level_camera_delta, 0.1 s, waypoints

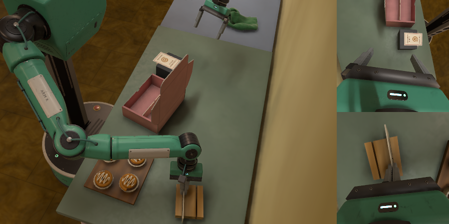R 103 1065 457, -2 94 -34, -100 1 6, 2. L 210 860 1123, -33 86 -39, -77 0 64, 110. Base. Camera 1113, 4 79 61, 100 -4 0

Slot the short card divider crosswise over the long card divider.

R499474501501501500498 L500500500 B500500501
